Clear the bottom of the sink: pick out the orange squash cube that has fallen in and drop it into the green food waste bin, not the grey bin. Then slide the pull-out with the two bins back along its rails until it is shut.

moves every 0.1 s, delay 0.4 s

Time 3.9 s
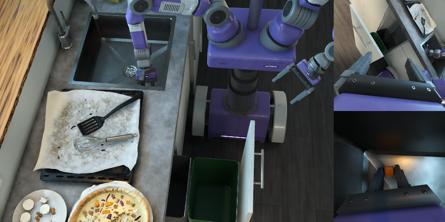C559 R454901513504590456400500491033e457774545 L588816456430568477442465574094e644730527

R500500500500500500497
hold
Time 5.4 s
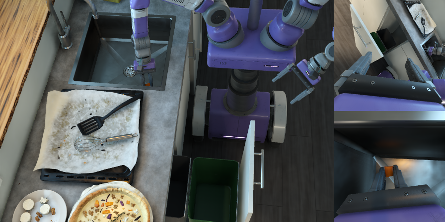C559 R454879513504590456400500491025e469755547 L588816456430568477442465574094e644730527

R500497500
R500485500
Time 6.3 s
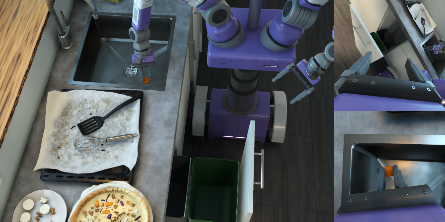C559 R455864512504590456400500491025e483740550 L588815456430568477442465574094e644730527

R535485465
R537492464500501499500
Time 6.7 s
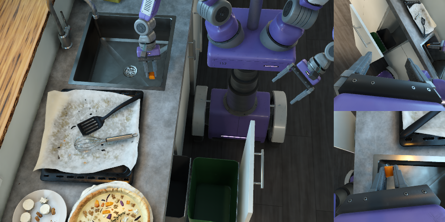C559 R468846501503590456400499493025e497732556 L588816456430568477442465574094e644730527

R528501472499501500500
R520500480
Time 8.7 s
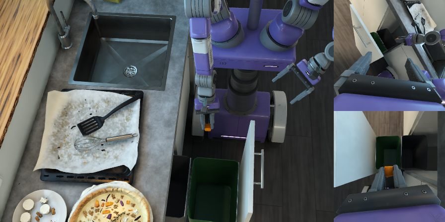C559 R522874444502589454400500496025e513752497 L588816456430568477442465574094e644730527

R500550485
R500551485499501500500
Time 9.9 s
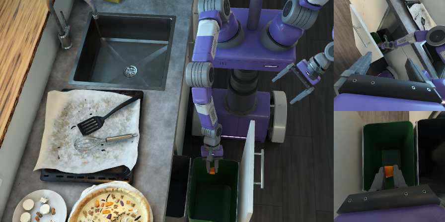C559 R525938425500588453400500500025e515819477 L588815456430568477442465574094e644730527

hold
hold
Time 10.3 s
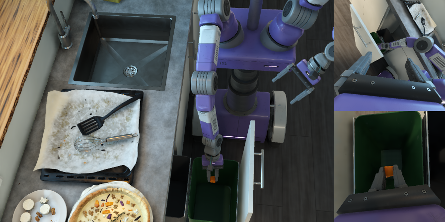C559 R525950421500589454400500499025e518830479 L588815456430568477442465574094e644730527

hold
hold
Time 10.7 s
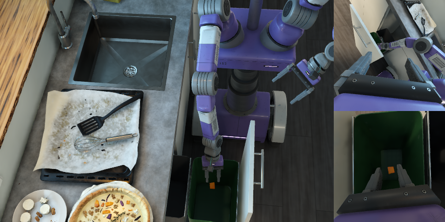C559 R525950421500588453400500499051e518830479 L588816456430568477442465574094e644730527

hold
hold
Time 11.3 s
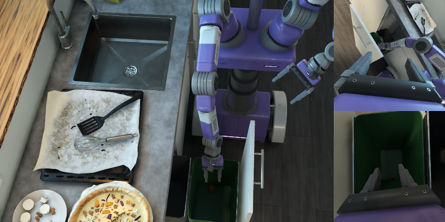C559 R525950421500588453400500499051e518830479 L588816456430568477442465574094e644730527

R499484500501498502500 L512498498
R498466500501495504500 L524496496
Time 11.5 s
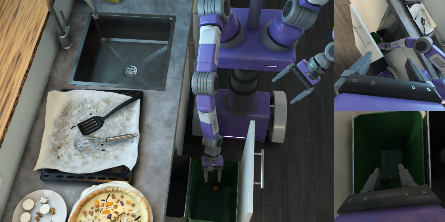C559 R525950421500588453400500499051e518830479 L588816456430568477442465574094e644730527

R498453499502492505500 L530495495
R498448500503491506500e512443491 L531496495
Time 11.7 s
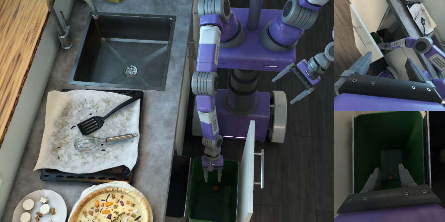C559 R525950421500588453400500499051e518830479 L588816456430568477442465574094e644730527

R498445500503491507500 L532496494
R498445500503491507500 L533495494
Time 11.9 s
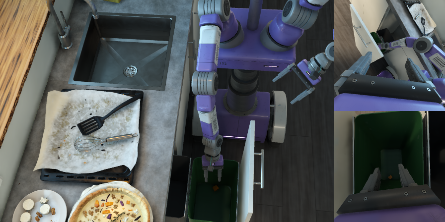C559 R525945421499589454400498497051e518822477 L592815455430568477442465574094e645730528

R498445500504491506500 L533495494
R498445500504491506500 L531496494
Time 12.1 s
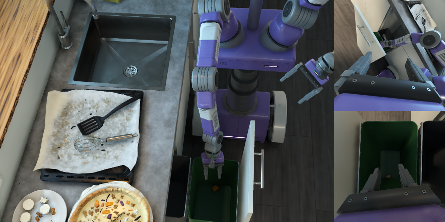C559 R524931421498589455401493489051e520809475 L600814454430568477442465574094e646731529

R498445500503490507500 L525497495
R498444500503490507500 L519497497
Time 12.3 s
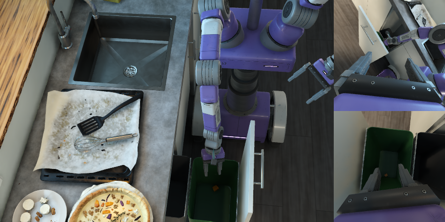C559 R524922421497590456402489483051e523797475 L606813454430568477442465574094e646731529

R498444500504491507500 L510498499
R500445499504491507500
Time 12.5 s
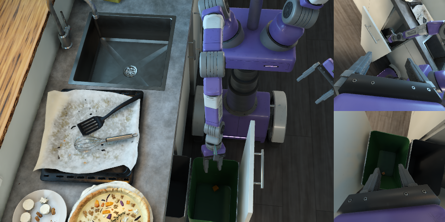C559 R524907421495591459405484475051e527785477 L615811452430568477442465574094e647731528

R505446498503490507500
R512448496504488508460 L500500500
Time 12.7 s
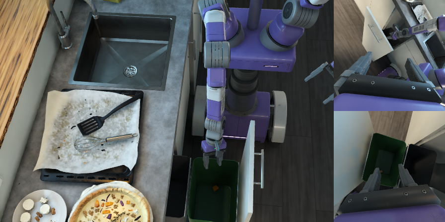C559 R523897421494591460407480469051e531775480 L618811452430568477442465574094e648731528

R522453494504487509460e533478520 L500500500
R533459492504487509460e535486518
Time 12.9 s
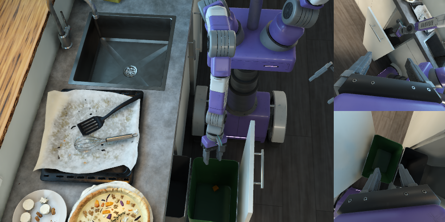C559 R523882421492592462412475460051e536766485 L620811452430568477442465574094e648731528

R541470491504488509500e539495513
R547480489504489509460e540504509
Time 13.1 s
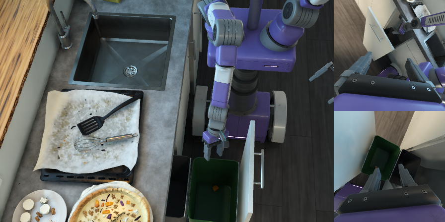C559 R526870421490592463417471452051e542759490 L620811452430568477442465574094e648731528

R551489488504489508468e538512505
R553496488503490507500e535518503
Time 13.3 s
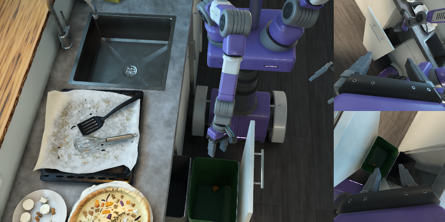C559 R530863420488592464423468445051e549755494 L620811452430568477442465574094e648732528

R554500488503490507500
R553503488503490507500
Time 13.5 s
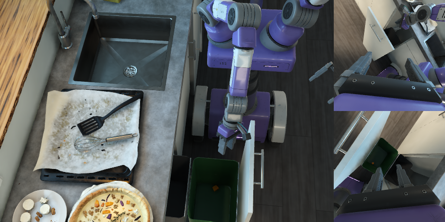C559 R543856417484592465433464436018e558756496 L620811452430568477442465574094e648731528

R551509488503490507500
R548518490503489507500
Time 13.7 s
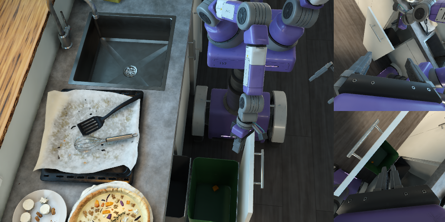C559 R552855416482592466438462431011e566760498 L620811452430568477442465574094e648731528

R537532492503487508500
R524543494504487508500
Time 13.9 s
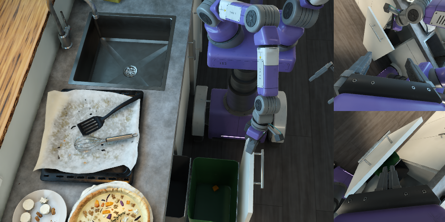C559 R567855413478592467448460424000e572765498 L620811452430568477442465574094e648732528

R509548497504489507500
R499546499502491506500
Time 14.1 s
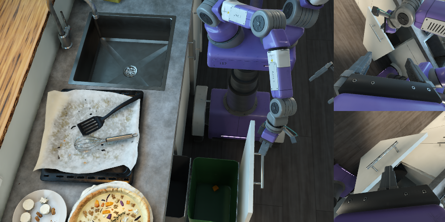C559 R575858411476591467454460421000e577773497 L620811452430568477442465574094e648732528

R496536500501493504500
R497525500501495503500
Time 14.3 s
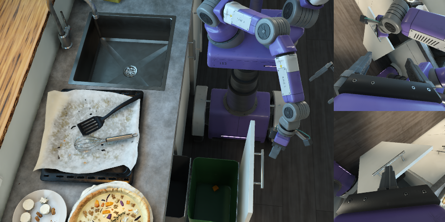C559 R583868410473590467468459414000e580784494 L620811452430568477442465574094e648732528

R498513500
hold
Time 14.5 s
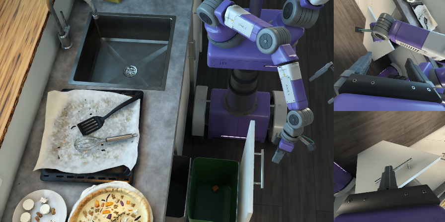C559 R584876410471590467474460412000e581792493 L620811452430568477442465574094e648732528

hold
hold
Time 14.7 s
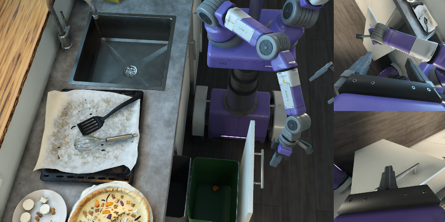C559 R583885410470589466481460411000e581796492 L620811452430568477442465574094e648732528

R491500501
R482500503
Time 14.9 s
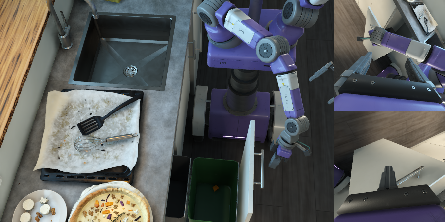C559 R583886410469589466481460410000e581797492 L620811452430568477442465574094e648732528

R477499504
R474500505500500501500
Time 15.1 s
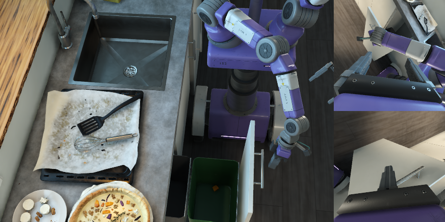C559 R583886410470589466481460410000e581796492 L620811452430568477442465574094e648732528

R464500506501500503500
R448500509501501505500
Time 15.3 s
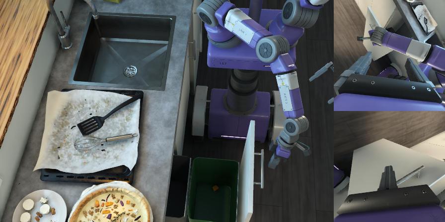C559 R579886410470589466481460410000e581794492 L620811452430568477442465574094e648732528

R441501510501501506500
R442501510501501506500
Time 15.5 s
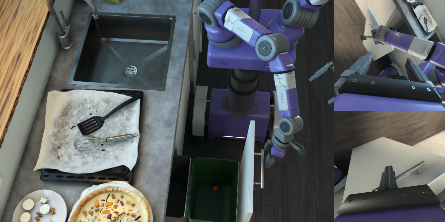C559 R576886411470589466481460410000e580791492 L620811452430568477442465574094e648732528

R445501509501501506500
R445501509502501506500
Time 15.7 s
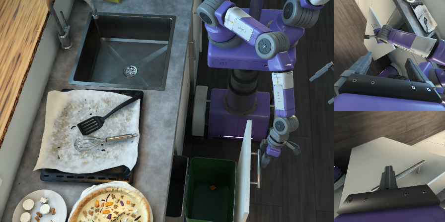C559 R568886412468589466483460410000e578788491 L621811452430567477442465574094e648732528

R444501509502501505500
R442501509501501505500
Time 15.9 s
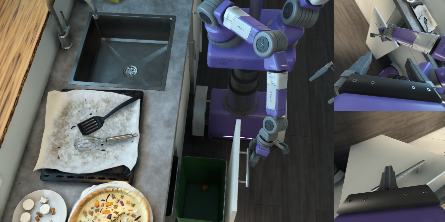C559 R553886414464587466484459410000e576786490 L620811452430568477442465574094e648732528

R443501509501500505500
R444501509501500505500
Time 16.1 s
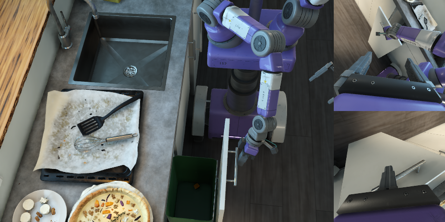C559 R545886415461586467486459410000e573785489 L620811452430568477442465574094e648732528

R445500509501501505500
R445500509501501505500
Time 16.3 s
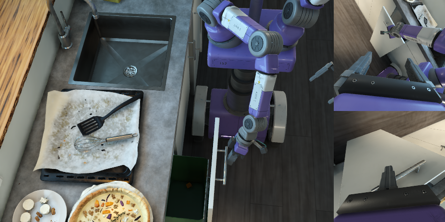C559 R530886417457584468487459410000e570784487 L620811452430568477442465574094e648732528

R450500509501501505500
R456500507501501504500
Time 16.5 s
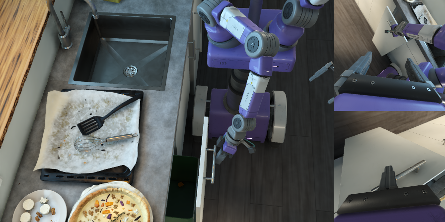C559 R519886419455583468489459409000e566784485 L620811452430568477442465574094e648732528

R466500506501500503500
R474500504
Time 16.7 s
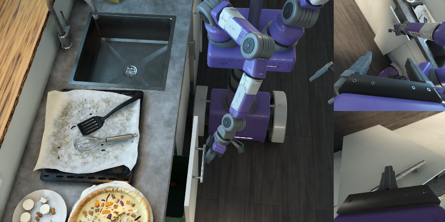C559 R510886420452582468490459409000e562784483 L620811452430568477442465574094e648732528

R481500503
R484500503
